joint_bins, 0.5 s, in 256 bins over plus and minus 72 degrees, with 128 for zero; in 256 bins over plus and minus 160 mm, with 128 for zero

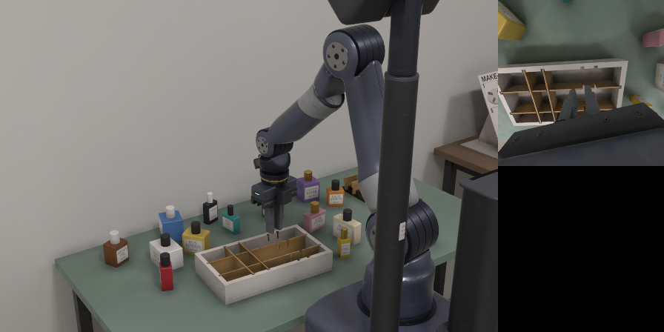R joints -8 28 105 0 47 -2, 429 53 96, 1 1 -100, 16 -99 0, 17. Torso joints 518. Base. Camera -799 908 899, 77 -49 -39, -55 -84 -2

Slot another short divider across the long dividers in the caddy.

160 136 110 128 138 58 39 128 128 128 128
